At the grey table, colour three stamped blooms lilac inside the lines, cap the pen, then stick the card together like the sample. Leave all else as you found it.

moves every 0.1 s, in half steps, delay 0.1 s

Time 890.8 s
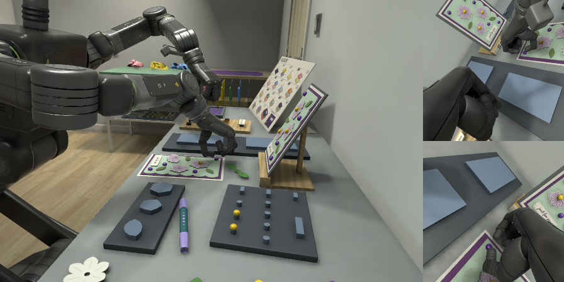C519 R506576444500600500597500523007t518531606i518562608m506544574r490540566l478540559e441522371 L496552491500600499426500568000t521456580i518454624m507456575r490460566l478461560e444485577

R500458466500502500500e486474479
R503456445500504500500e476472467
R505456426500506500500e470476462
R506462411500506500500e462484456
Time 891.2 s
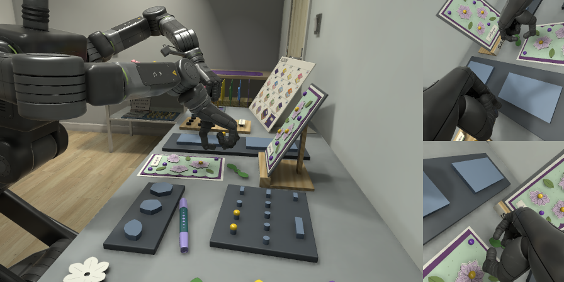C519 R507568435500600500598500521007t518531606i518562608m506544574r490540566l478540559e437517364 L496552491500600499426501568000t521456580i518454624m507456575r490460566l478461560e444485577

R508468398500506500500e455488452
R507474395500506500500e452492453
R508478394500508500500e456496459
R508484394500508500500e457498462
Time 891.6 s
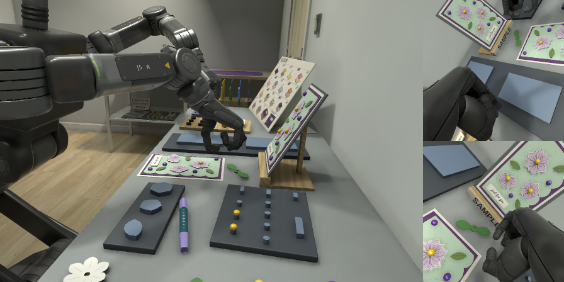C519 R509563414500600500599500516007t518531606i518562608m506544574r490540566l478540559e427515355 L495552491500600499426500568000t521456580i518454624m507456575r490460566l478461560e444485577

R509486392500508500500e458498467
R506490393500506500500
R506492393500506500500
R507500395500508500500
